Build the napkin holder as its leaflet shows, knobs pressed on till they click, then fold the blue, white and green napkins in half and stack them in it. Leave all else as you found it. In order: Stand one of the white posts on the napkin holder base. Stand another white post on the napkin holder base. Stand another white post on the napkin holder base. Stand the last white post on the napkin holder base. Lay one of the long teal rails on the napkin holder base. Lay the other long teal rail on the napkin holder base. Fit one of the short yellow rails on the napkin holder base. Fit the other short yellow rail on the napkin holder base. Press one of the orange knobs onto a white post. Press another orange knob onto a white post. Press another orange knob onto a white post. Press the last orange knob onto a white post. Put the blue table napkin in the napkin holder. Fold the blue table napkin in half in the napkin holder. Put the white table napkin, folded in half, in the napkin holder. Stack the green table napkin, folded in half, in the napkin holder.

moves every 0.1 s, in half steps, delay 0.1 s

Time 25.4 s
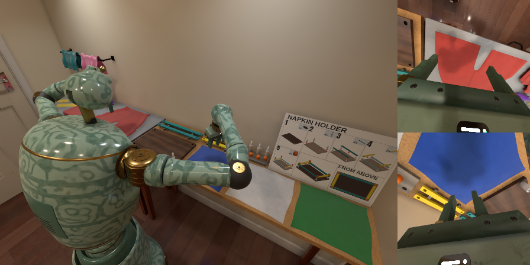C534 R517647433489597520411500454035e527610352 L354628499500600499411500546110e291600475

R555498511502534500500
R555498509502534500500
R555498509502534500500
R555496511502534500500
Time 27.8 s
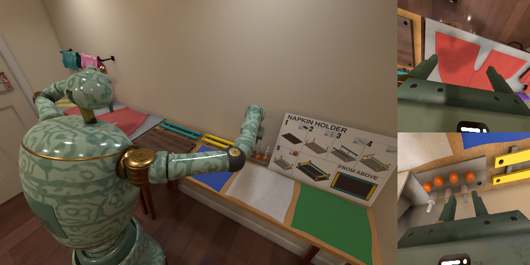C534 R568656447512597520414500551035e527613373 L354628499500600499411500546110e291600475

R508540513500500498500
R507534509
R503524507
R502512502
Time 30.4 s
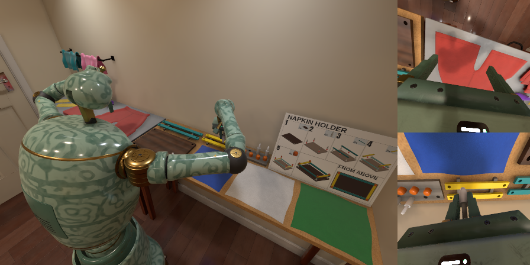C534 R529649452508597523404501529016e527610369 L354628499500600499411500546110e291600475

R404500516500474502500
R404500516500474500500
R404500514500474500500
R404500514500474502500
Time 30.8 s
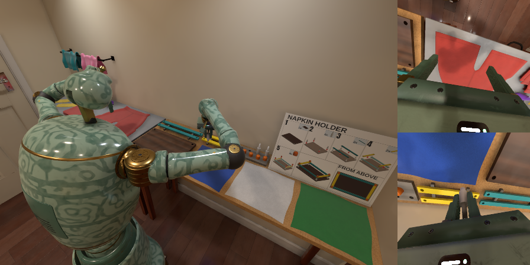C534 R507649456503597524401501510016e527610375 L354628499500600499411500546110e291600475

R404500516500474502500
R406500517500476500500
R406500517500476500500
R406500517500474500500
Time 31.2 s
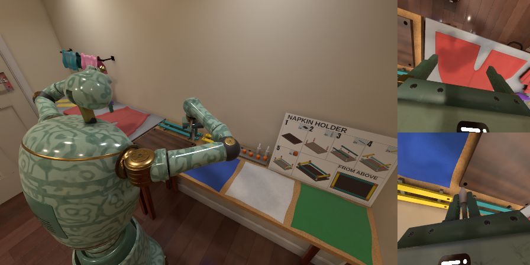C534 R486650459498597524400500491016e524609385 L354628499500600499411500546110e291600475

R406500515500474500500
R407500513500476502500
R407500513500474502500
R409500513502474500500
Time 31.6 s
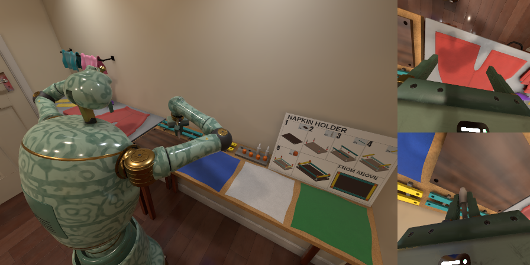C534 R465650463494597523404500472016e518609399 L354628499500600499411500546110e291600475

R409500513502476500500
R407502511500476500500
R407502509500474500500
R410500507502474502500
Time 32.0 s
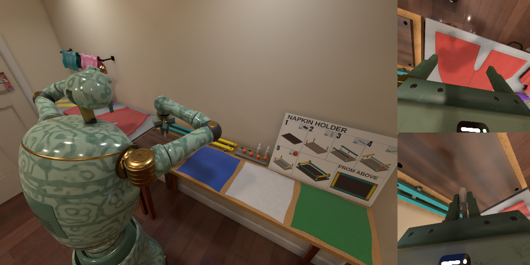C534 R445650466490597521411500454016e508608412 L354628499500600499411500546110e291600475

R410500503502476502500
R409502501500476500500
R409506501500478500500
R409512497502482500500e436514542
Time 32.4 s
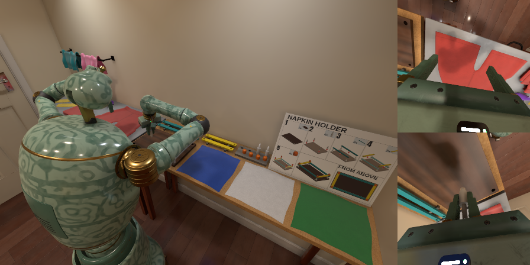C534 R425651467485597518422500438016e496608424 L354628499500600499411500546110e291600475

R410518493502484502500
R414522492500484502500
R430520492500486500500
R449514491502490500500
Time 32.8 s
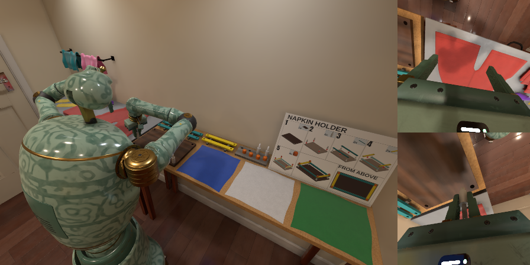C534 R405655466483597516431500428016e481611432 L354628499500600499411500546110e291600475

R474506496
hold
R500500498
hold
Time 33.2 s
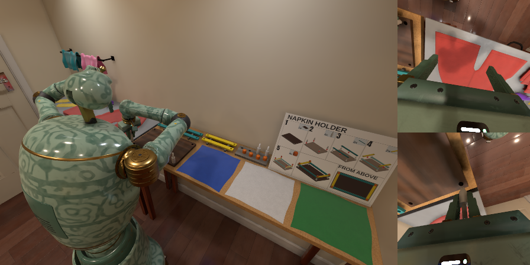C534 R398657465482597516434500425016e476612434 L354628499500600499411500546110e291600475

R500502500
R504512503
R505522505
R504520503
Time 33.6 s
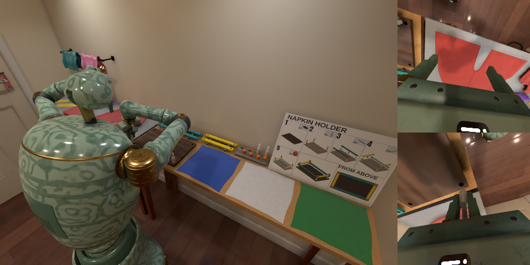C534 R398658465482597516434500425016e476613434 L354628499500600499411500546110e291600475

R500514500
R500512498
R500512498
R500514500
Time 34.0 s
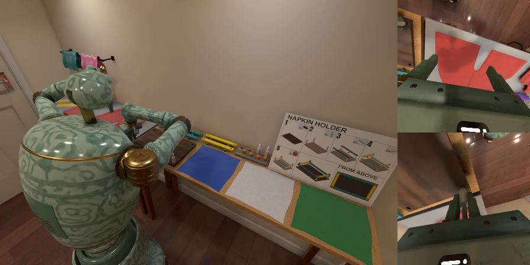C534 R398662466482597516434500425016e476616434 L354628499500600499411500546110e291600475

R500514500
R500514498e498518498
R500512498
R500512498
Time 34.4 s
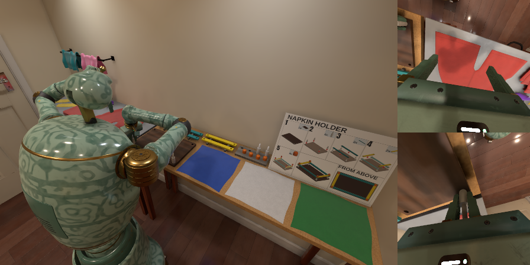C534 R398665466482597516434500425016e476619433 L354628499500600499411500546110e291600475

R500510500
hold
hold
R500506498498500500519
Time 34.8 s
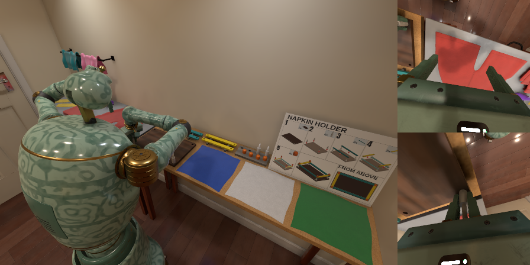C534 R398666466481597517434500425016e476620433 L354628499500600499411500546110e291600475

R500502498
hold
R500494498
R510482491
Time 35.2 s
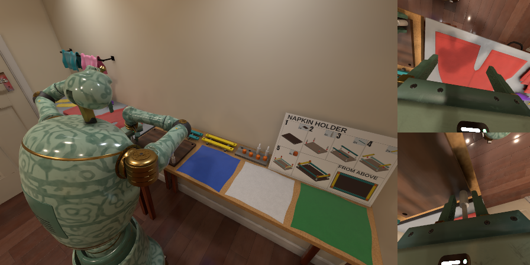C534 R398666466481597516434499425035e476620433 L354628499500600499411500546110e291600475

R519468483
R529456474
R531450471
R520468479
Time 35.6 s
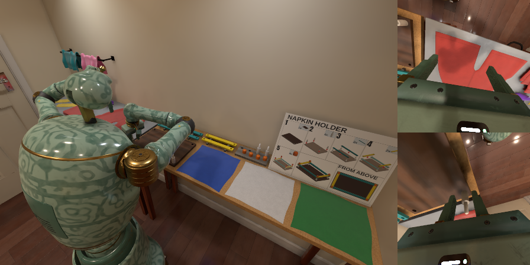C534 R403659462481597516434500425035e481615432 L354628499500600499411500546110e291600475

R507490493
hold
hold
R518490499500504500500
